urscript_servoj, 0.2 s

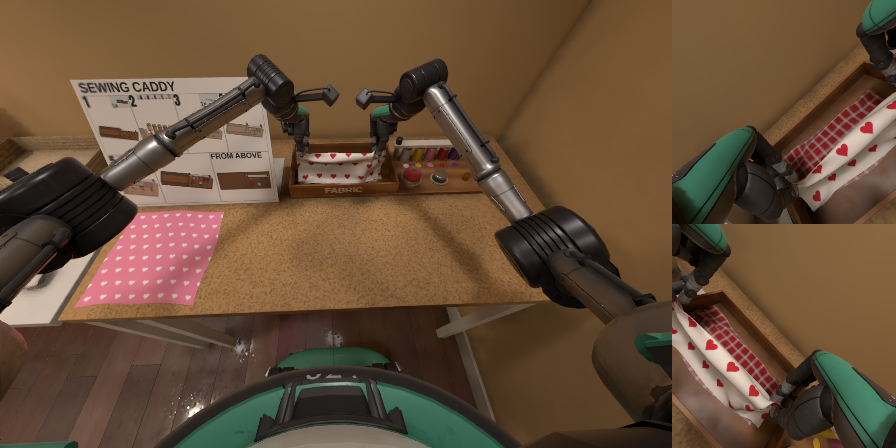R joints 56 21 -35 80 34 -80 16, 636 -135 911, -7 -1 -100, 97 23 -7, 0, tips 15 31 124, 22 45 124, 6 44 124, -11 43 56, -22 42 51. L joints 75 23 -67 76 46 -73 41, 639 65 914, -7 1 -100, -99 13 7, 0, tips 16 -28 123, 22 -42 123, 5 -40 121, -10 -43 56, -22 -42 51. Torso joints 253. Base. Camera 126 -3 1294, 57 -2 -82, -4 -100 0
servoj([0.9837, 0.3692, -0.6116, 1.3917, 0.5960, -1.3987, 0.2770]) # right
rq_move(255) # right
set_thumb([0.015, 0.031, 0.124]) # right
set_index([0.022, 0.045, 0.124]) # right
set_middle([0.006, 0.044, 0.124]) # right
set_ring([-0.011, 0.043, 0.056]) # right
set_little([-0.022, 0.042, 0.051]) # right
servoj([1.3112, 0.4066, -1.1645, 1.3211, 0.8056, -1.2666, 0.7152]) # left
rq_move(255) # left
set_thumb([0.016, -0.028, 0.123]) # left
set_index([0.022, -0.042, 0.123]) # left
set_middle([0.005, -0.040, 0.121]) # left
set_ring([-0.010, -0.043, 0.056]) # left
set_little([-0.022, -0.042, 0.051]) # left
set_torso([0.253])
set_base([0.000, 0.000, 0.0000])

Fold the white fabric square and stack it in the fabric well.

servoj([0.9871, 0.3598, -0.6160, 1.3576, 0.5849, -1.3597, 0.2648]) # right
set_thumb([0.017, 0.052, 0.117]) # right
set_index([0.020, 0.037, 0.120]) # right
set_middle([0.005, 0.037, 0.119]) # right
set_little([-0.021, 0.042, 0.051]) # right
servoj([1.3068, 0.3937, -1.1674, 1.2869, 0.7897, -1.2330, 0.7051]) # left
set_thumb([0.017, -0.043, 0.119]) # left
set_index([0.020, -0.037, 0.120]) # left
set_middle([0.005, -0.037, 0.120]) # left
set_ring([-0.011, -0.043, 0.056]) # left
set_base([0.000, 0.000, -0.0002])
